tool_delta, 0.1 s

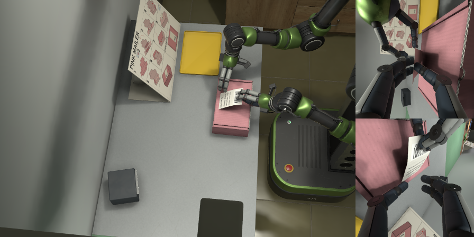R 94 1698 928, -24 67 -70, -20 -74 -64, 26, tips 0 -22 145, 12 21 147, -12 21 146. L 162 1693 875, -84 33 43, 33 94 -7, 0, tips 0 5 145, 12 -8 147, -12 -7 147. Base. Camera 1831, -5 91 42, 100 6 0

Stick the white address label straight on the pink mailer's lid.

R506517531500500500501t500500500i500499500m500501501 L500517501t500490495i500509496m500509496 B500500500
